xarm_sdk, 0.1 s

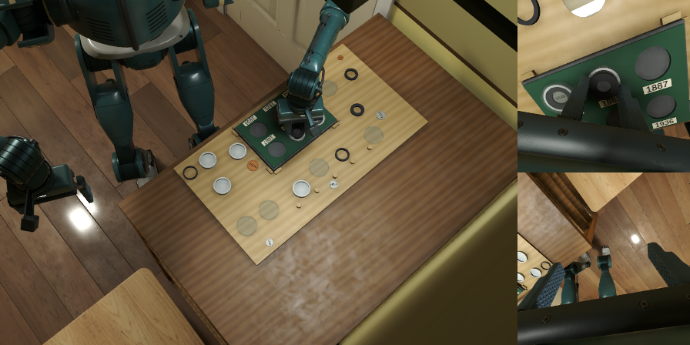R 510 -219 1094, 0 0 -100, 0 -100 0, 110. L 361 349 857, 3 0 -100, -16 -99 -1, 37. Base. Camera 981 52 2141, -38 12 -92, 27 96 1
right.set_servo_cartesian([509.7, -219.2, 1094.3, -180.0, 0.0, 0.0])
right.set_gripper_position(850)
left.set_servo_cartesian([360.9, 349.1, 856.6, -179.7, -1.7, -9.4])
left.set_gripper_position(287)
base.move(0.0, 0.0, 0.0)

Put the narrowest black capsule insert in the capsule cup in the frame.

right.set_servo_cartesian([509.6, -218.9, 1094.6, -180.0, 0.0, 0.0])
left.set_servo_cartesian([361.2, 348.9, 849.5, -179.9, -7.0, -9.9])
left.set_gripper_position(249)
base.move(-0.1, -0.2, 0.0)
